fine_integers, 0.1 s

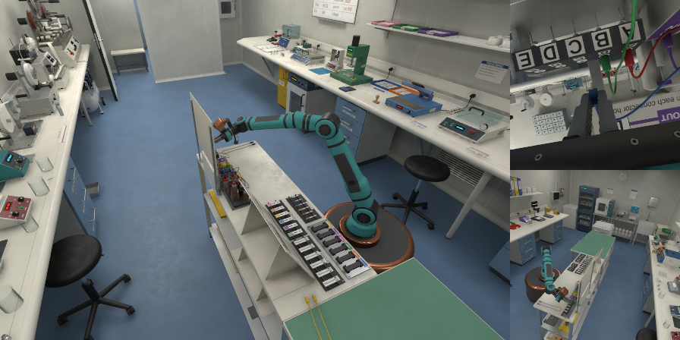R 847 -611 122, 94 7 -34, -7 100 1, 10. Camera 1104 882 981, -28 -76 -59, -94 35 -1
84702,-61084,12184,-662,19207,572,1037

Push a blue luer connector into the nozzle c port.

85916,-61607,11792,-571,18519,543,18
